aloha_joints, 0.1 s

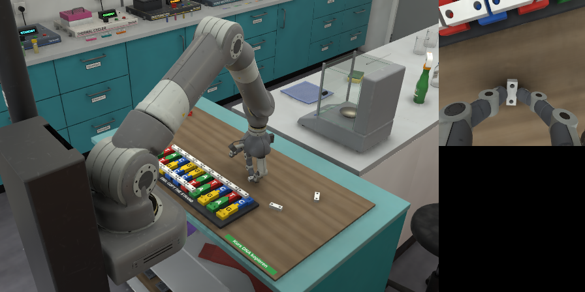R joints -16 58 5 85 -15 42 -63, 648 210 34, 1 3 -100, 28 96 3, 12, tips 0 -19 176, 30 125 157, 0 17 179, -30 125 157. Torso joints 880. Base. Camera -263 -697 945, 54 65 -53, 77 -64 0
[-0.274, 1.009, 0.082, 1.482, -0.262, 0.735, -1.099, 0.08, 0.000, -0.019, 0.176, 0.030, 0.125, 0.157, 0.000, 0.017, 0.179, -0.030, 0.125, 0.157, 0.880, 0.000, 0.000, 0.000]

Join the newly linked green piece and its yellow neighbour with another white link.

[-0.274, 1.009, 0.082, 1.482, -0.262, 0.734, -1.099, 0.00, 0.000, -0.017, 0.175, 0.030, 0.118, 0.163, 0.000, 0.013, 0.176, -0.030, 0.120, 0.161, 0.880, 0.000, 0.000, 0.001]
